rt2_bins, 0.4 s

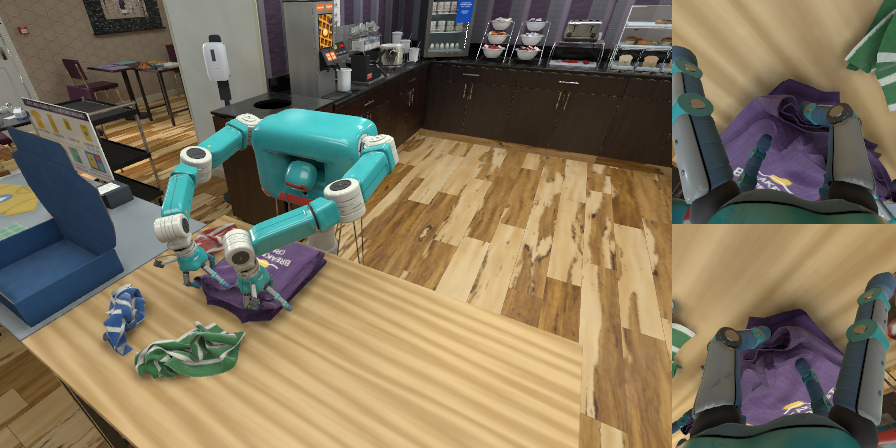R 554 -78 872, -22 1 -98, -98 2 22, 44, tips 0 -28 123, 94 0 110, 0 29 123, -96 0 108. L 542 134 873, -22 0 -98, 98 -3 -22, 44, tips 0 29 123, 96 0 108, 0 -29 123, -92 0 112. Base. Camera 1067 671 1590, -73 -41 -55, -48 88 -2

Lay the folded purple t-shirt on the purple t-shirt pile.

0 148 128 129 126 92 128 166 128 128 128 128 128 128 128 128 128 128 128 128 153 128 129 126 92 128 165 128 128 128 128 128 128 128 128 128 128 128 128 128 128 128
